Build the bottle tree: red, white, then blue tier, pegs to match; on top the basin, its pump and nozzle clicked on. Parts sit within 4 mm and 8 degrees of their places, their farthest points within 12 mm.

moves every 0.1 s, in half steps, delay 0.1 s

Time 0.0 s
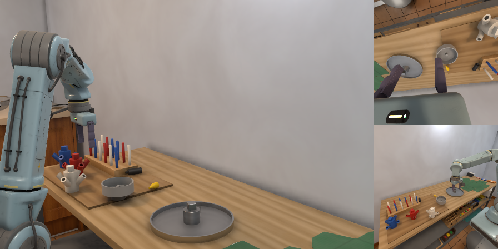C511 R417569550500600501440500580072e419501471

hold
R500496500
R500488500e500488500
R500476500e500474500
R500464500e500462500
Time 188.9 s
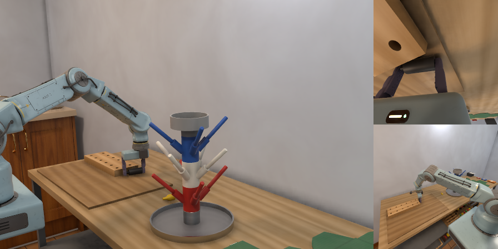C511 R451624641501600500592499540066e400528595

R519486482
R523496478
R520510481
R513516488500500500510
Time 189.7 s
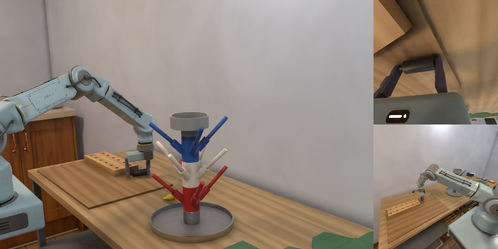C511 R456624636501600500592499540072e404527593

hold
R500484500
R503468500
R503458500501496499500
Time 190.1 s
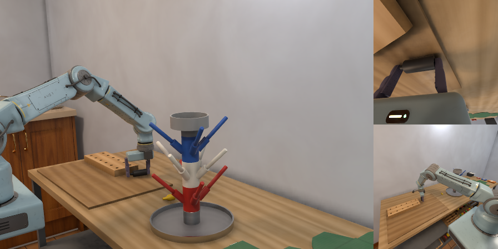C511 R456623636501600500592499540072e403526593

R500456500501488499469
R494458500502474496500
R492460500500460492500
R487464498500448489500
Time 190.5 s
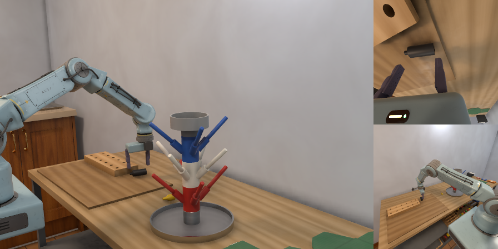C511 R456614636502600501587497549065e402519591

R482468498502442487500
R479472498500440486500
R476476498497438486500
R473484498496440487500
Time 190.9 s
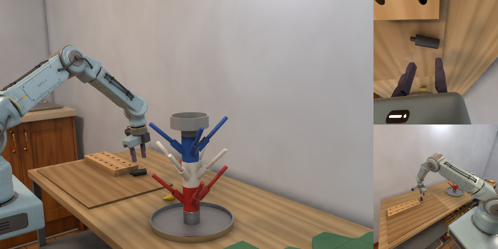C511 R453606635511599505558490581041e398508588

R472490497496442487500
R469496497496442484500
R469502497492442483500
R473514501492440483500
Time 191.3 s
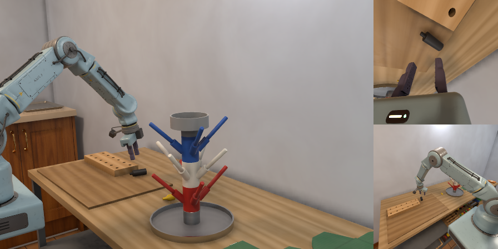C511 R447604635519598509515488598041e394501585

R477528502492442483500
R490536501490450484500
R500538503490458487500
R507536504495476491500
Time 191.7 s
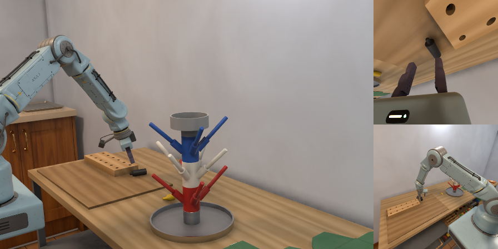C511 R442609635527596512471496596041e391501586

R508530503499490496500
R504518502
R504506502
hold
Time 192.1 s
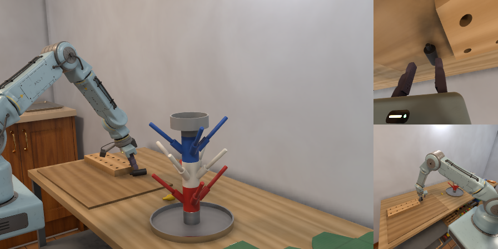C511 R443615636529595513460500592041e393505588

R500500500
R500502500
R501510507
R504522513
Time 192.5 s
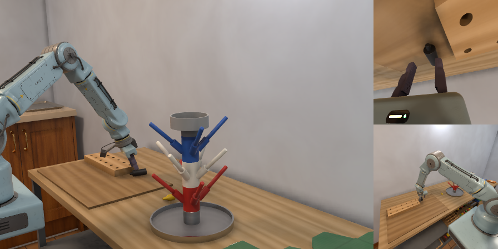C511 R444616636530595513460500592041e393506589

R507532510
R511534506
R510528502
R507518499
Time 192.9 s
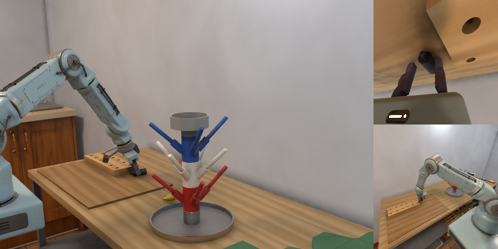C511 R445622638529595513460500592041e395512591

R503508497
hold
R500500500
R500500500500500500460
hold
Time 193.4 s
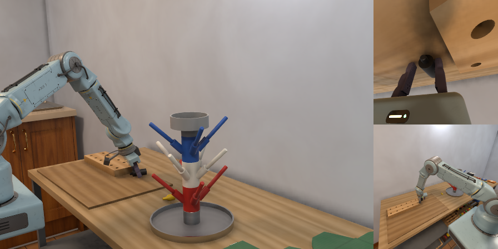C511 R446624637529595513460500592041e396514591

hold
hold
hold
hold
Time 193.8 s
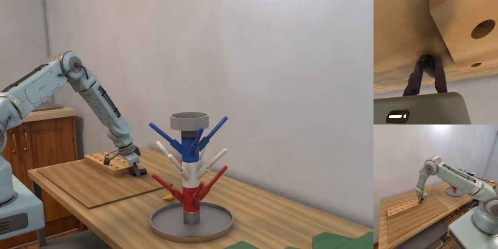C511 R446624637529595513460500592025e396514591

hold
hold
R500484500
R502464496497498500500
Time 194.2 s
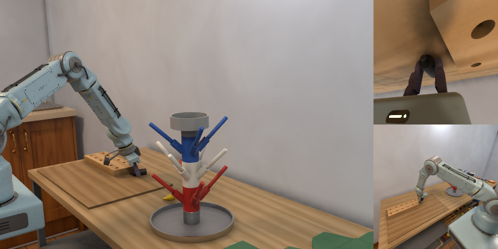C511 R446624637529595513460500592024e396514591

R506440483490494501500
R513424468484492501500
R524410450477488502500
R531406434472484505500
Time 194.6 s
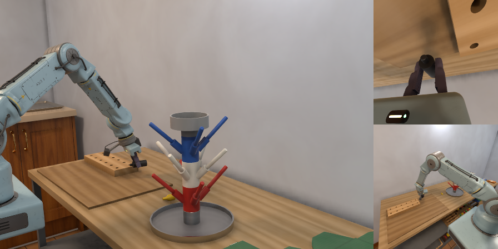C511 R448612634529595508457506590024e395505587

R534408426467482506500
R534412423465482506500
R536418422462480509500
R538420419462478512500
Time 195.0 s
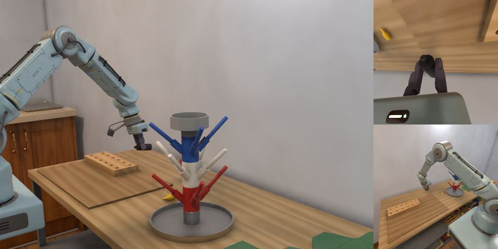C511 R454592618525596489445524580024e397492577

R540420415460476513500
R537426417459478515500
R537428417459478518500
R540428415459478520500
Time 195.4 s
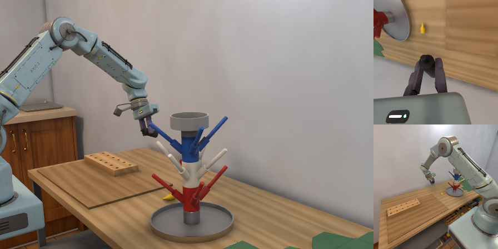C511 R462574600520591464430539560024e400487570

R541428413457478522500
R540432415459480523500
R540430412460480525500
R540432412461482523500
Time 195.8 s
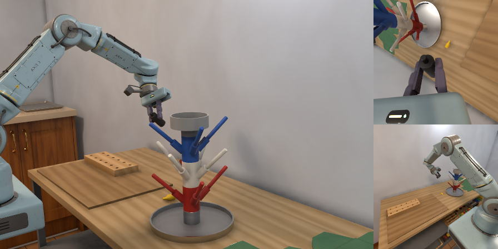C511 R471558581514579440415541534024e404486566

R540434412461484526500
R543436412463486528500
R544436408465486528500
R544436405465488528500
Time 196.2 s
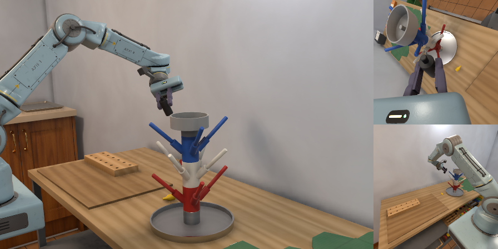C511 R480544561508561421405530513024e408486564

R547442402467490526500
R549450403471492525500
R546464403476494521500
R543482412480494517500
